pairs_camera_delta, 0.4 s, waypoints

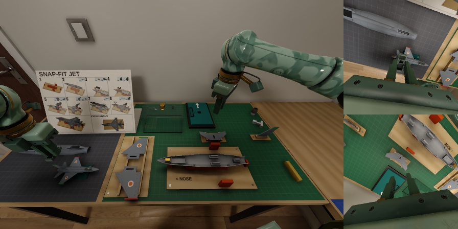R 183 -25 473, -1 73 68, -64 52 -57, 30. L -406 127 408, -1 73 68, 100 -4 5, 20. Base. Camera 1287, 0 -73 -68

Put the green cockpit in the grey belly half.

R: position x=+0 y=+0 z=+0 | L: position x=+148 y=-13 z=-12 rotation rx=+0.0 ry=-12.4 rz=-12.5 grip=-3 | base forward=+0 left=+0 turn_left=+0.0
